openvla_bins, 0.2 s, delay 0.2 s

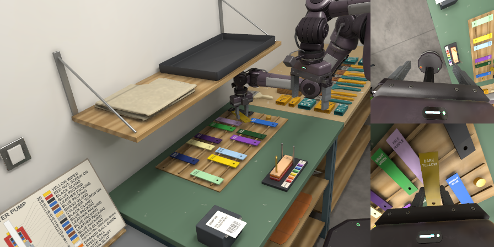R 300 -43 1788, 13 87 47, 93 -28 26, 39. L 375 -74 1027, 13 87 47, -45 -37 81, 110. Base. Camera 909, -13 -87 -47

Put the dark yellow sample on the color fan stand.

135 138 91 134 166 149 68 128 128 128 128 128 128 255 128 128 128
